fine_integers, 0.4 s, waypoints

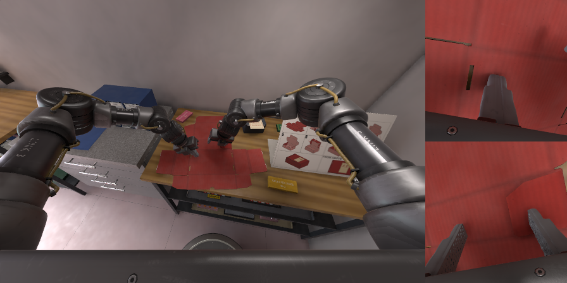R 615 -24 37, 33 22 -92, 0 -97 -24, 78. L 551 86 16, 8 -41 -91, 1 -91 41, 0. Base. Head 0 50. Camera 126 0 627, 64 0 -77, 0 -100 0
61450,-2357,3702,-28642,535,-4940,7799,55106,8638,1630,27185,377,1000,0,0,0,0,-11,8723

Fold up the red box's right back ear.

61628,-2644,5507,-28602,543,-4930,7794,55119,8586,1096,27218,375,983,0,2,0,-2,-9,8724
